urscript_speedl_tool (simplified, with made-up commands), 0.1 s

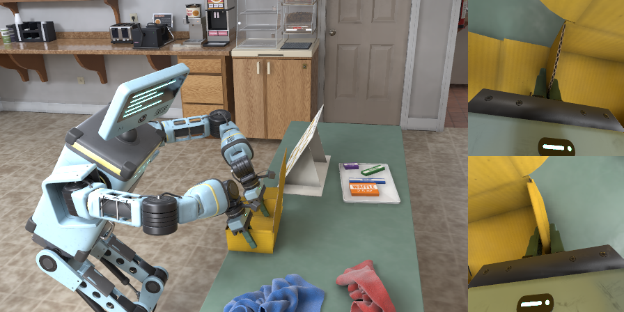R 23 916 1352, 42 90 -10, -24 0 -97, 15. L 80 934 1575, 40 91 -11, -25 0 -97, 2. Base. Camera 952, -2 40 92, 100 5 0

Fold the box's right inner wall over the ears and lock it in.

right: speedl(in_tool([0.025, 0.008, 0.042, 0.07, -0.04, -0.13]), a=5)
right: rq_move(208)
left: speedl(in_tool([0.000, 0.000, 0.000, 0.00, 0.00, 0.00]), a=5)
left: rq_move(255)
set_base([0.000, 0.000, 0.00])
